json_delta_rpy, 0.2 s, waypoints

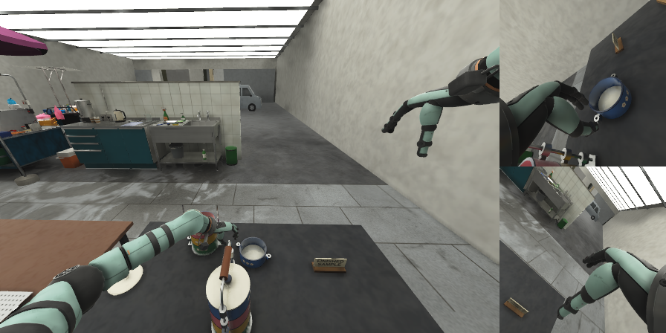R 472 -272 598, 21 2 -98, 97 9 21, 81, tips 13 -10 103, 18 89 104, 3 90 105. L 585 145 127, 12 -14 -98, -61 77 -19, 34, tips 13 -16 104, 20 -62 105, 5 -63 105. Base. Camera 104 9 696, 90 10 -43, 10 -99 0

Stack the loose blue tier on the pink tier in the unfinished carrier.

{"right": {"position": {"x": -1.0, "y": -0.5, "z": 0.2}, "rotation": {"roll": 0.1, "pitch": -0.3, "yaw": 0.0}, "thumb": {"thumb_x": -0.2, "thumb_y": 0.1, "thumb_z": 0.0}, "index": {"index_x": 0.0, "index_y": -0.1, "index_z": 0.0}, "middle": {"middle_x": 0.0, "middle_y": -0.1, "middle_z": 0.0}}, "left": {"position": {"x": -8.5, "y": -33.7, "z": -25.7}, "rotation": {"roll": 0.7, "pitch": 0.4, "yaw": -5.1}, "thumb": {"thumb_x": 0.0, "thumb_y": -0.1, "thumb_z": 0.0}, "index": {"index_x": -0.2, "index_y": -0.4, "index_z": 0.0}, "middle": {"middle_x": 0.0, "middle_y": -0.1, "middle_z": 0.0}}, "base": {"forward": 0.1, "left": -0.1, "turn_left": 0.0}}
